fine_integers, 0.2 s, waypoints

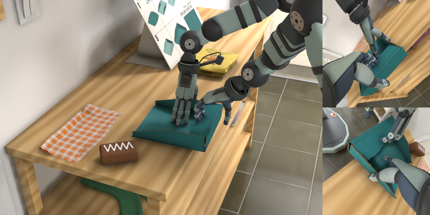R 549 -88 823, 2 -39 -92, -3 92 -39, 78, tips 19 38 105, 22 121 81, 3 135 77, -15 122 81. L 450 -3 852, 5 -2 -100, -100 4 -5, 57, tips 13 -4 104, 18 -72 105, 3 -75 104, -11 -75 102. Base. Camera 184 941 1502, 35 -77 -53, -91 -40 -2
54865,-8769,82259,-469,30600,-6251,7778,1878,3753,10494,2233,12082,8142,278,13499,7741,-1514,12218,8095,45043,-324,85177,-21646,22435,-706,5737,1261,-367,10442,1763,-7242,10473,319,-7486,10449,-1065,-7524,10203,0,0,0

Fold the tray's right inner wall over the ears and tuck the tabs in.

54806,-9061,81470,-454,30562,-7086,6317,1899,3878,10461,2275,11974,8272,198,12610,8962,-1484,12160,8114,44728,-230,84081,-21772,22755,-35,5559,1281,-387,10408,1788,-7416,10553,386,-7009,10570,-1091,-7559,10245,7,-19,-2
